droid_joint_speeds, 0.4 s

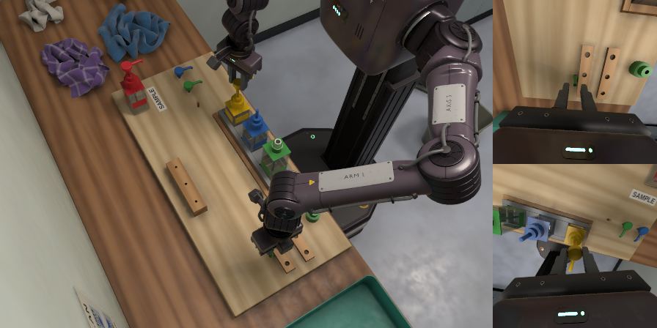R joints 115 31 -114 123 -70 12 159, 378 -96 221, 0 0 -100, 36 -93 0, 28. L joints 101 48 -126 89 -62 7 41, 508 311 108, 0 0 -100, -100 -1 0, 22. Torso joints 790. Base. Camera 770 558 1168, -26 -40 -88, -86 50 3

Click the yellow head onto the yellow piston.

[-0.06, -0.01, -0.04, -0.01, 0.03, -0.08, -0.01, 0.84, -0.12, -0.04, -0.01, -0.08, 0.10, -0.04, -0.01, 0.80, 0.000, 0.000, 0.000, 0.000]
